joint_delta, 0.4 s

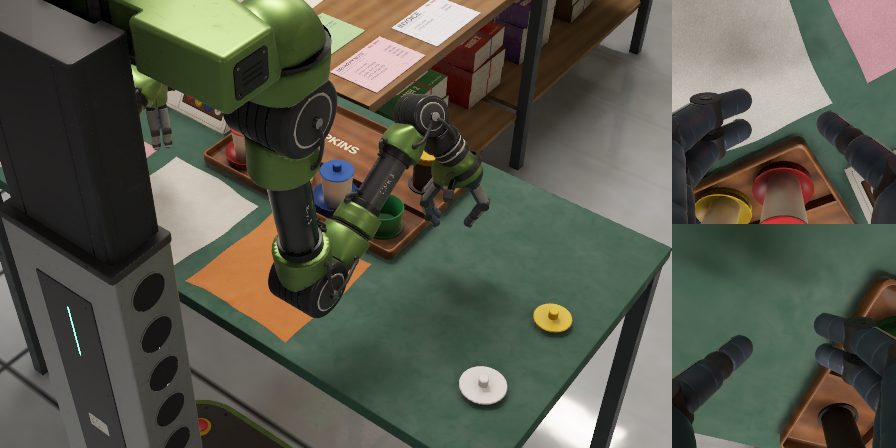R joints 1 1 121 -35 -99 -130, 468 -287 900, 0 1 -100, -44 90 1, 42, tips 0 -30 145, 12 28 146, -12 29 146. L joints 13 -23 143 -25 -88 -145, 322 325 903, 0 0 -100, 58 81 0, 44, tips 0 31 146, 12 -30 147, -12 -30 147. Torso joints 606. Base. Camera -771 -979 2168, 58 45 -67, 61 -79 -1

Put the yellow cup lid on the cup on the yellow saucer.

R649509447522562483501t500501500i500500500m500500500 L500500500499500500501t500500500i500500500m500500500 B500500500
